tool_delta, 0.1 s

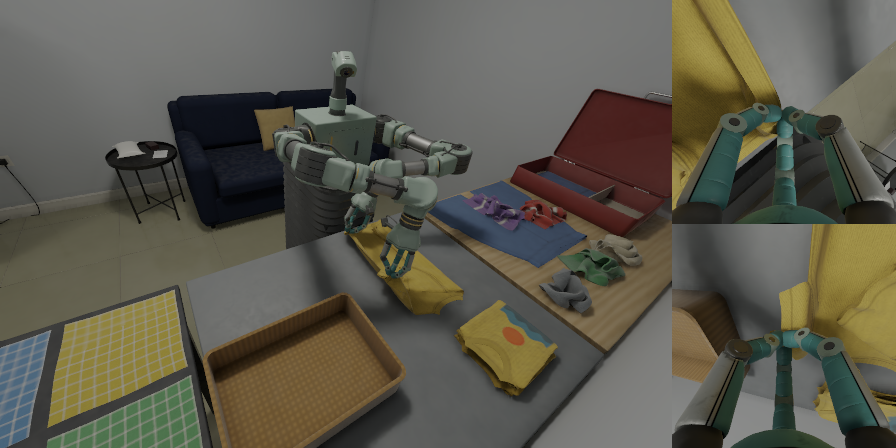R 210 588 557, -16 96 -24, 99 16 -3, 0, tips 0 -6 147, 6 1 144, -9 6 146. L 102 637 806, -38 89 -23, -76 -45 -47, 0, tips 0 6 147, 9 -6 146, -5 -2 146. Base. Camera 1492, 5 61 79, 100 -8 0

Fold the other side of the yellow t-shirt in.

R513525483504494499541t500531477i468483470m536479467 L500490492488500500543t500469477i465521467m535518466 B500500500
